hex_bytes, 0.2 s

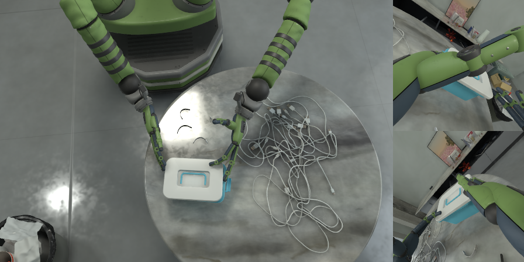R -82 1194 450, 94 23 -27, -30 14 -94, 32, tips 62 122 85, 27 162 112, 4 176 116. L 3 1207 412, -87 42 -25, -30 -7 95, 106, tips 144 -20 46, 26 -111 142, 9 -172 121. Camera 1777, -3 93 36, 100 3 0

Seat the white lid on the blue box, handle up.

800800801800800800C028008008008008008007FC7F08138008007FF8008008001798008008007DA81481B7BE7CC7C7
